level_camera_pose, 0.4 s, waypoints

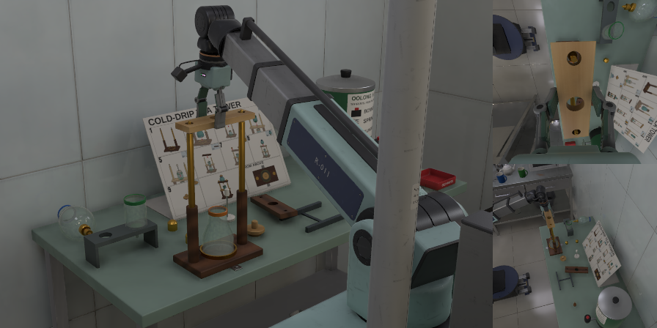R -84 421 1515, -6 100 7, -65 -10 75, 56. Base. Camera 791, 0 33 94, 100 0 0
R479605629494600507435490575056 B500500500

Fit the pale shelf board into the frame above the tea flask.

R479640629490599512435485574046
